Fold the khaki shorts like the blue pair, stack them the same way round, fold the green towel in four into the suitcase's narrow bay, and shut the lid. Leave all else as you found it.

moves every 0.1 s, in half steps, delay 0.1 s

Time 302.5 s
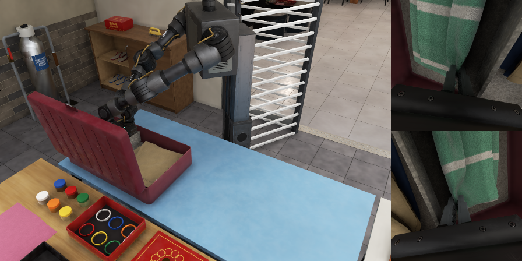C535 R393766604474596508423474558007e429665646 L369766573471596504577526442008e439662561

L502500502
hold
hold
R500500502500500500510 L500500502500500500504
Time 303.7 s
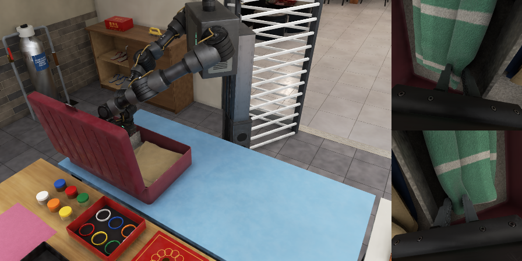C535 R392766605474596508423474558024e429665647 L368766574471596504577526442024e439663564

hold
R500490500502498502505 L500492500502500502505
R500478500502498502512 L500482498502500502512
R500468498502498502500 L501470496502500502500
R501462496503500503503 L503462497503500503503
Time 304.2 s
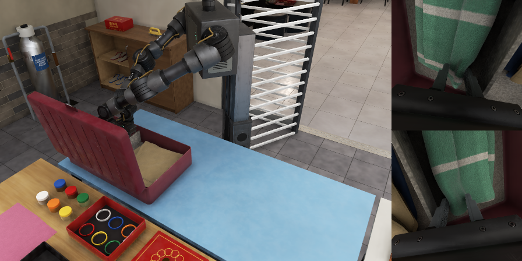C535 R392763605473596509423473557036e426663648 L368764574470595505577527442036e438660557

R503460497503500505500 L505458497503500505500
R505460497503500505503 L507458495503498505503e499460440
R507458497505498505500 L507458495505500505500e499462447
R507460497505498505500 L507458495505500505500
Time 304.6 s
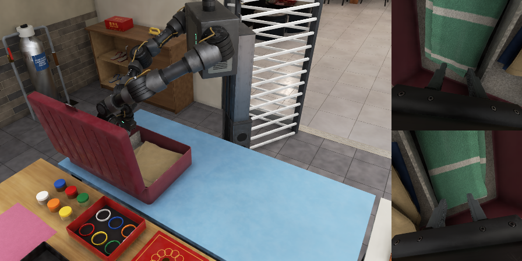C535 R392755604470595511423469557042e423658649 L369755573467594506576531443042e438652545

R507458495505500505500 L507460495505500505500
R507460495503500505500 L507460495503500505500
R508460493503500505500 L505458495503500505500
R505460497503500505500 L507460495503500505500
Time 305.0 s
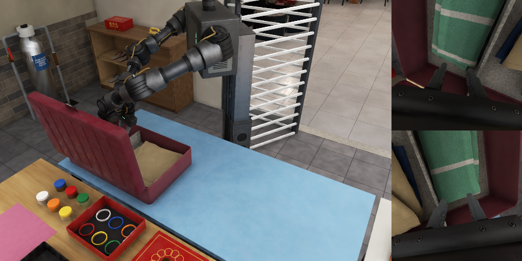C535 R394747603467593513424465555042e422654648 L371747572463593509575535444042e439646536

R507458495503500503500 L507460495503500505500
R507460495505500505500 L507460495503500503500
R507464495e498468481 L507464495503500503500
R507468497503500503500e498464479 L505468497503500503500
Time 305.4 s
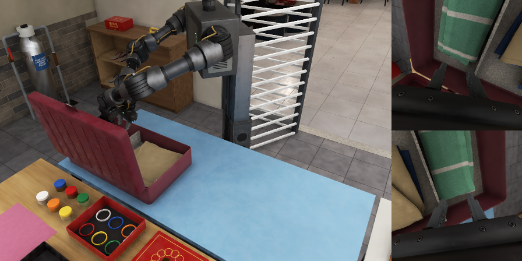C535 R395739602463592515425461554042e421649646 L372739571461591511574539445042e440642529

R504474499502500502500e497468485 L505476497503500503500
R504484499502500502500e500478490 L502482500
R502492500 L502492498
hold
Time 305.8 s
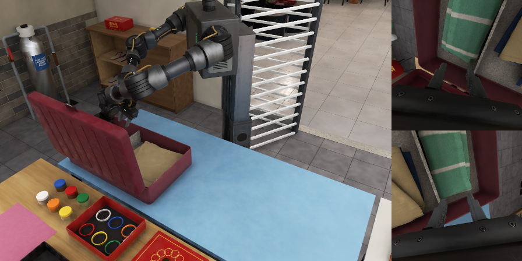C535 R396734602462591517426459553042e421644644 L373734570459590513573541446042e441639526

L500500500
hold
hold
R500492498496500501500 L519494488500498500500
R501482494491498502504e482478517 L542486474498494498500
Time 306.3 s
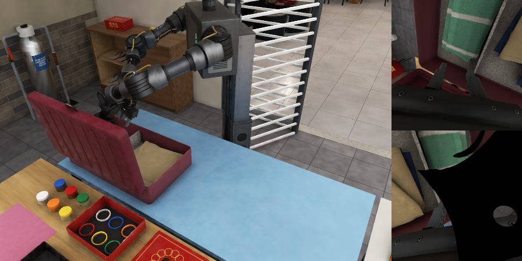C535 R396734602462591517426459554042e420644644 L373734570459590513574541446042e442639525

R500470490485498505500e475464519 L564480459498490498500
R501462486482496506507e474456523 L581476450499488496500e537472434
R500458482480496506500e476460524 L588474445499488496500
R496458479480496506500 L589476448497488493500
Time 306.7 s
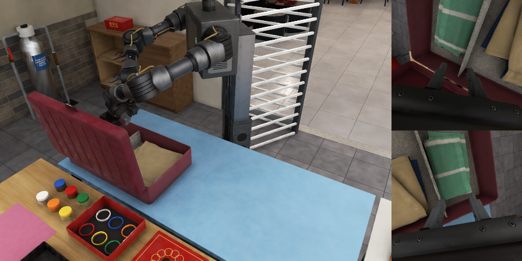C535 R396726599458591504426463557049e415636648 L389729560460591509579538452042e450634512

R495456474480496506500 L591480448497488493500
R494454472480496506505 L589480450497488493500
R495454468480496506500 L591482450499488494500
R493454468480496506503 L590482452499488496500
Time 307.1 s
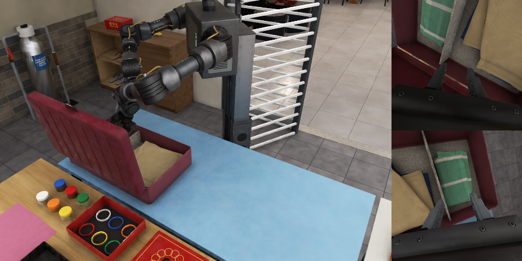C535 R395717593454588491426468559054e412631653 L408725550464593504584534458042e460630499

R492452463480496508500 L593484451497488495500e553478452
R492450463480496508500 L594488453497488493500
R491448459480494506500 L592490455497486493500
R489450459480494506505 L592492455497486493503
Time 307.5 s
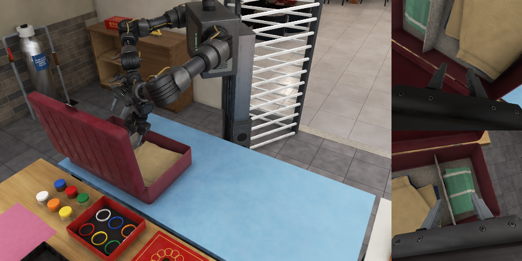C535 R394708587451584479426472561057e410626656 L424722541466594500588531464042e472627490

R489448457478496505500 L594492455497488493500
R489448457478496505503e494476511 L594494455499488494500
R491446457480496508500e497476505 L594496455499488496500
R491446455480494508504e497476505 L593498457497488495500
